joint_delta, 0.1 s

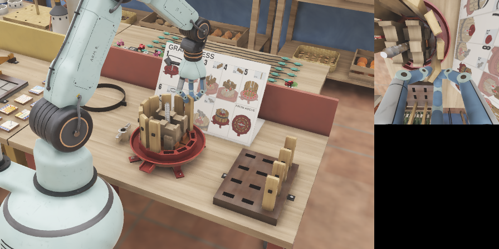R joints 18 21 104 3 49 10, 444 -143 199, -2 1 -100, 87 -50 -2, 7, tips 0 -18 146, 5 6 143, -5 6 144. Torso joints 291. Base. Camera -660 -647 946, 74 35 -58, 44 -90 2

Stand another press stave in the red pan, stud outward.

R499512508501480499499t500522488i482487484m519486484 B500500500
